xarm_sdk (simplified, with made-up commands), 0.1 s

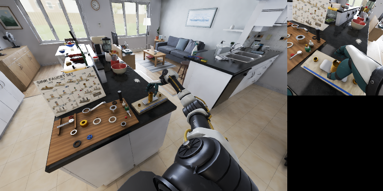R 496 -540 133, 3 44 -90, 100 0 4, 75, tips 15 3 124, 21 92 125, 4 94 125, -12 95 121, -27 96 106. Base. Head -42 38. Camera 58 -65 624, 58 -52 -63, -67 -74 0
arm.set_servo_cartesian([496.3, -540.2, 133.5, 177.7, -25.9, 91.2])
arm.set_gripper_position(663)
arm.move_thumb(15.4, 2.9, 124.2)
arm.move_index(21.1, 91.6, 124.9)
arm.move_middle(3.6, 93.9, 125.2)
arm.move_ring(-12.2, 94.5, 121.5)
arm.move_little(-27.5, 96.4, 106.3)
base.move(0.0, 0.0, 0.0)
head.move(-42.0, 38.4)

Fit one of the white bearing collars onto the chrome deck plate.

arm.set_servo_cartesian([483.5, -501.3, 121.7, 177.7, -16.7, 103.8])
arm.set_gripper_position(628)
arm.move_thumb(15.3, 3.8, 124.4)
arm.move_index(21.1, 89.0, 124.8)
arm.move_middle(3.6, 88.9, 125.2)
arm.move_ring(-12.2, 89.5, 121.5)
arm.move_little(-27.5, 91.7, 108.7)
base.move(0.0, -0.1, 0.0)
